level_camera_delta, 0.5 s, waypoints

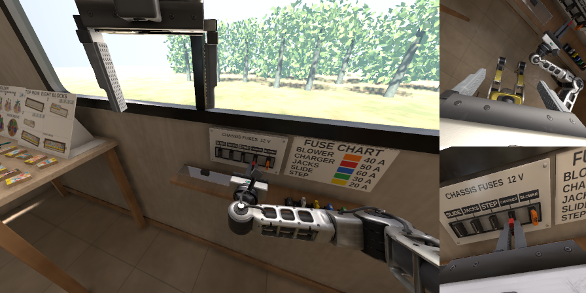R 121 335 420, 34 0 94, 94 0 -34, 8. L -73 47 203, 0 100 0, 99 0 13, 110. Base. Camera 458, 0 51 86, 100 0 0

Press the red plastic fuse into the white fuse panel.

R507500515500500500492 L500500500 B500500500
